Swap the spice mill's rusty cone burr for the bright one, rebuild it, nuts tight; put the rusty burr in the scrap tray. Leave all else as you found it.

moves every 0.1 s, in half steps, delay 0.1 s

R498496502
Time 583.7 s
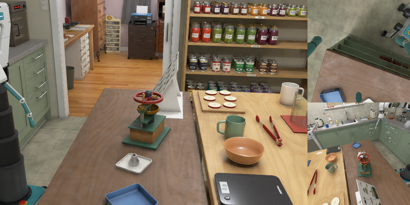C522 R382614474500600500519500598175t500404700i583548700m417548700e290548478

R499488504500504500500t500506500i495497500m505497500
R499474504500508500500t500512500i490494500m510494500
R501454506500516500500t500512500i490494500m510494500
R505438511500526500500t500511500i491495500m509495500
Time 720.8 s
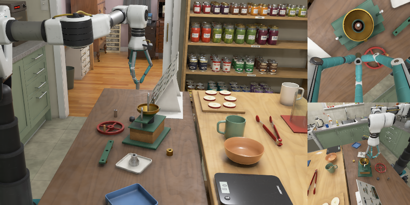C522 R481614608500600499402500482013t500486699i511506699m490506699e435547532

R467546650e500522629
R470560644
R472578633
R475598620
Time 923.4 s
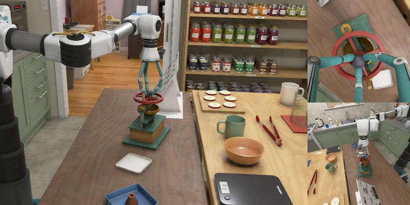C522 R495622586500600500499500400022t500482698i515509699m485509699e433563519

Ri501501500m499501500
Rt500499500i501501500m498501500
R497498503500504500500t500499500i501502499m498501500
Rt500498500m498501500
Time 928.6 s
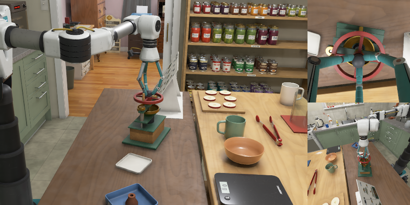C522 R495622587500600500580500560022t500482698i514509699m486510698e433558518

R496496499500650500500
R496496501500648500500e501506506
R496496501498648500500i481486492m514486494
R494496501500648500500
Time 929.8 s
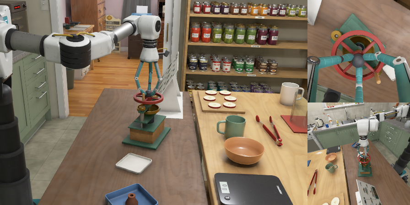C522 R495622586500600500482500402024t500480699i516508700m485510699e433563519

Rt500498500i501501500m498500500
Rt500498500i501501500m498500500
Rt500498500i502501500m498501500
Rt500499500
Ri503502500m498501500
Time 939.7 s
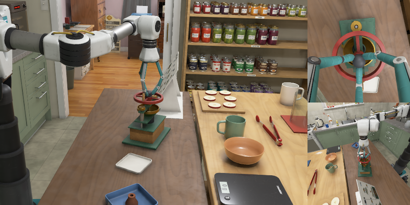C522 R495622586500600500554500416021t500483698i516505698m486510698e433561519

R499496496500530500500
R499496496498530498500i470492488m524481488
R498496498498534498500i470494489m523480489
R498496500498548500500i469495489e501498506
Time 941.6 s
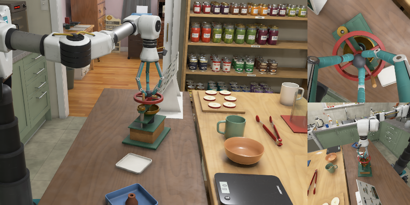C522 R495622587500600500512500401030t500480698i521503698m485517699e433562520

R497494503t500500499
R498480502t500499500i501503500m497499500
R497458503t500497501i501505501m496497501
R497428503500496498500i501506501m496497501
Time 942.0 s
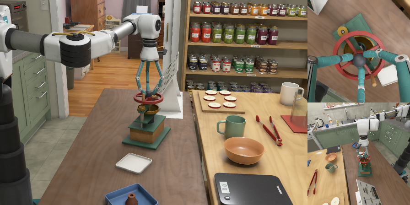C522 R495619587500600500512500401033t500478698i522507699m482515699e433561520

R490406502500492500500t500495502i502506501m495499501e504448501
R473402500500486500500t500490501i507507500m491503500e501430485
R451410499500480500500t500486500i511508500m487506500
R423436494500472500500t500484500i514509500m485508500
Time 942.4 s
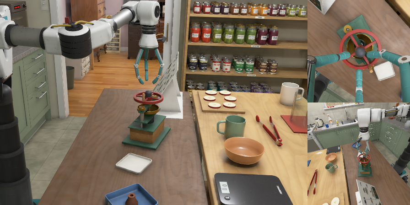C522 R490603586501600500520500402059t500464699i531517699m469518700e433551518

R403460495498468500500t500485500i514508500m486507500
R392482493498466500500
R388490494498466502500
R386496494500468502500i501501500
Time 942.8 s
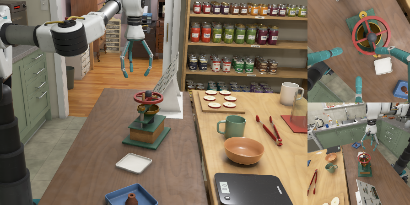C522 R475600585501600500537499407084t500452700i542524699m458524700e430551508

R392498493500472502500
R411500495500480502500
R436498498498486502500
R463498500
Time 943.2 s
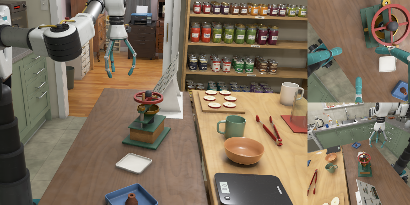C522 R459600584501600500549499413084t500451700i542524699m458524700e428552501

R482498502
hold
hold
hold
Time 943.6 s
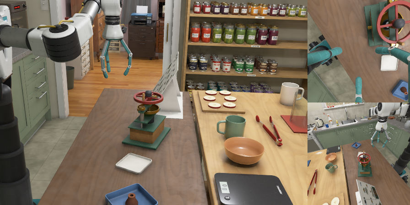C522 R457600583500600500551499414084t500451700i542524699m458524700e428552501

hold
hold
hold
hold
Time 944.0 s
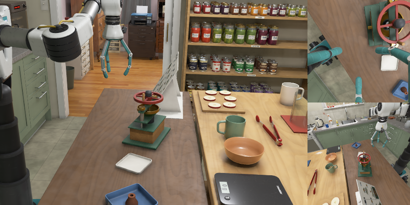C522 R457600584500600500551500414084t500451700i542524699m458524700e428552501

hold
hold
hold
hold
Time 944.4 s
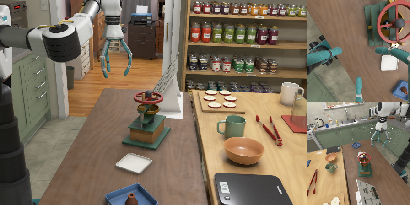C522 R457600584500600500551500414084t500451700i542524699m458524700e428552501

done
